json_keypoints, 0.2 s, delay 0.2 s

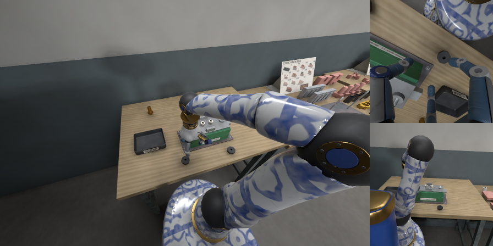R 327 -1 107, 0 -4 -100, 1 100 -4, 81, tips 0 -49 146, 42 24 147, -42 24 147. Base. Head -18 46. Camera 17 126 604, 67 -21 -72, -31 -95 0
{"arm": {"points": [327.0, 3.3, 226.4, 326.5, -51.3, 108.3, 328.0, 49.3, 104.7], "thumb": [0.0, -49.0, 146.3], "index": [41.6, 24.0, 146.8], "middle": [-41.6, 23.9, 146.7]}, "base": [0.0, 0.0, 0.000], "head": [-0.310, 0.798]}

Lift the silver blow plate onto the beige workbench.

{"arm": {"points": [378.8, -58.6, 282.4, 377.8, -154.3, 177.1, 379.2, -3.7, 151.1], "thumb": [0.0, -74.3, 147.0], "index": [65.7, 37.7, 146.5], "middle": [-65.6, 37.5, 146.4]}, "base": [0.2, -0.1, 0.000]}
